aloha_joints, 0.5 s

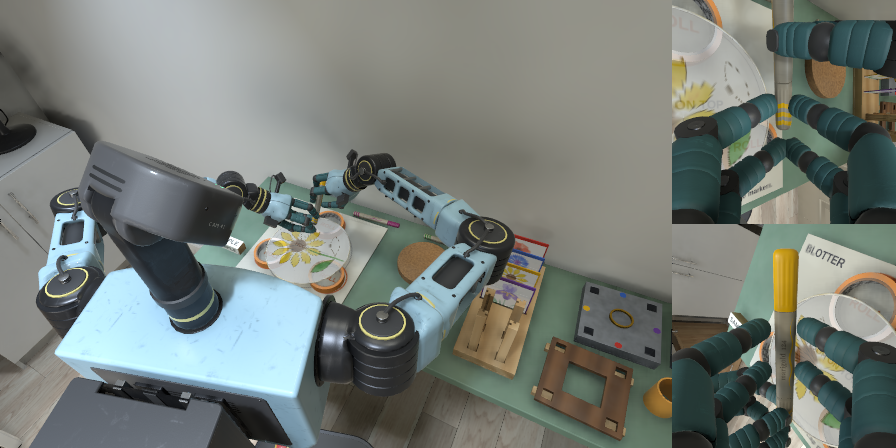R joints 75 36 -82 87 -79 44 -58, 576 -6 179, 24 71 -66, 22 -71 -67, 17, tips 19 -16 130, 19 17 131, -19 16 131, -19 -18 131. L joints 81 45 -96 105 -84 33 -47, 500 5 154, 22 -71 -67, -24 -71 66, 5, tips 19 10 130, 19 -11 131, -19 -3 130, -19 6 130. Torso joints 711. Base. Camera -179 -281 923, 65 21 -73, 20 -97 -10
[1.417, 0.782, -1.680, 1.831, -1.464, 0.584, -0.821, 0.04, 0.019, 0.010, 0.130, 0.019, -0.011, 0.131, -0.019, -0.003, 0.130, -0.019, 0.006, 0.130, 1.315, 0.633, -1.438, 1.510, -1.375, 0.767, -1.007, 0.15, 0.019, -0.016, 0.130, 0.019, 0.017, 0.131, -0.019, 0.016, 0.131, -0.019, -0.018, 0.131, 0.711, 0.000, 0.000, 0.000]

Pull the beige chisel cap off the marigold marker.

[1.417, 0.782, -1.680, 1.831, -1.464, 0.583, -0.821, 0.00, 0.019, -0.012, 0.116, 0.019, 0.025, 0.105, -0.019, 0.029, 0.104, -0.019, -0.027, 0.106, 1.316, 0.624, -1.438, 1.497, -1.368, 0.771, -0.994, 0.11, 0.019, -0.016, 0.131, 0.019, 0.013, 0.131, -0.019, 0.012, 0.131, -0.019, -0.013, 0.131, 0.711, 0.000, 0.000, 0.000]
